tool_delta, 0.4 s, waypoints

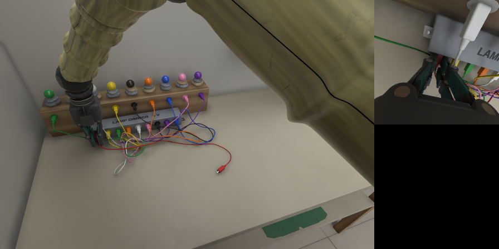R -291 508 501, 1 100 -1, 95 0 32, 11. Base. Camera 1351, 2 66 75, 100 -4 0

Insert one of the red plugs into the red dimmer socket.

R501500501500501500511 B500500500
